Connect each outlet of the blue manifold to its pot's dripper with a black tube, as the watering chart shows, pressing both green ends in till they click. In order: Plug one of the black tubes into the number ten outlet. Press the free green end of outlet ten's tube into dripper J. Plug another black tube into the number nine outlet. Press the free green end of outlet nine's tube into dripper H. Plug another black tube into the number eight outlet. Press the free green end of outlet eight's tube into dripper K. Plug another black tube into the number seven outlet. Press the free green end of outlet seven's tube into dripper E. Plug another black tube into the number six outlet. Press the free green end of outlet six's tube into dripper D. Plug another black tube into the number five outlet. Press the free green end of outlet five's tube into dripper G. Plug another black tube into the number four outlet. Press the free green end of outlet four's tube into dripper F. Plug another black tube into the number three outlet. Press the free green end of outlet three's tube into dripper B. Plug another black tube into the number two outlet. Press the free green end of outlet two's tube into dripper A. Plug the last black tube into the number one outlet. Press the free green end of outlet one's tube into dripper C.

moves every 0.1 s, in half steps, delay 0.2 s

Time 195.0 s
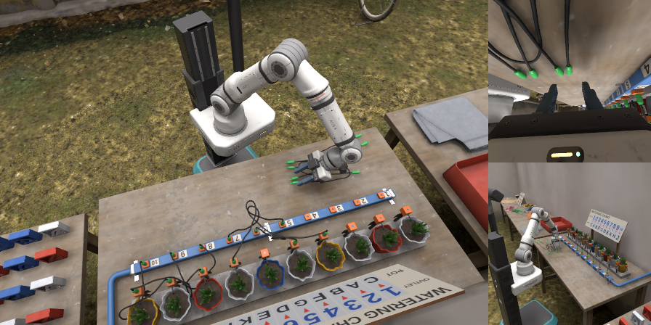C559 R538734369430571492512500401044e522630413

hold
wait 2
R497498499
hold
hold
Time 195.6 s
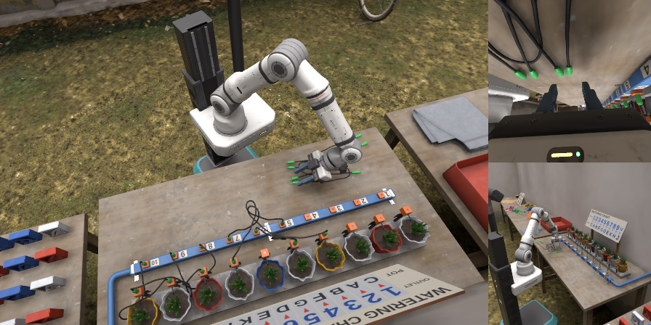C559 R538734369430571492511500401044e522630413

hold
R503500501500500500475
R505502502
R507502501
R509504500
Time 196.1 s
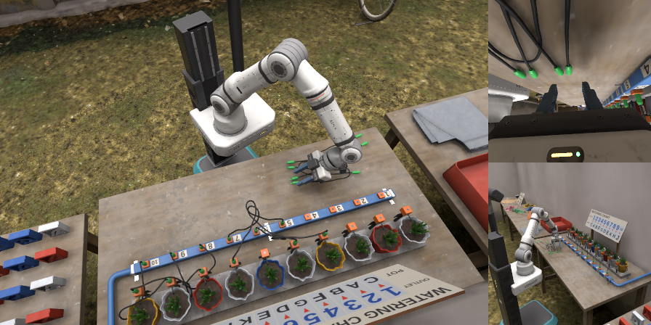C559 R538734369430571492511500401037e522630413

R510504502500502500500
R510504502
R512504501
R512504501
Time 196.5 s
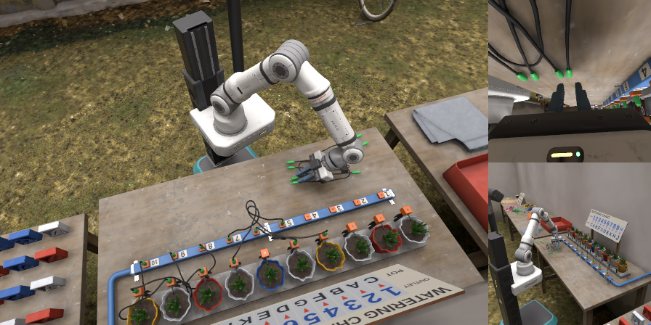C559 R540735369430571493511500401019e524631413

R510504502
R509504500
R509504500
R512504501500502500500
